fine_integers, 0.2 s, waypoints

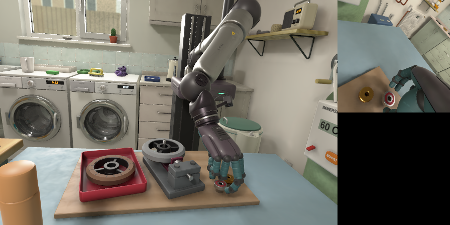R 662 -102 42, 0 0 -100, 91 42 0, 41, tips 15 19 125, 24 75 125, 6 75 126, -10 40 66, -22 39 60. Camera 1079 -318 330, -95 17 -28, 16 99 7
66236,-10224,4203,-16886,-26485,31,4131,1496,1880,12463,2376,7491,12522,599,7530,12565,-994,4032,6628,-2152,3888,5983

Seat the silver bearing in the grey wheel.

66243,-10248,3327,-16890,-26492,9,4119,1503,1900,12489,2372,7516,12554,595,7549,12570,-997,4035,6648,-2130,3890,5997
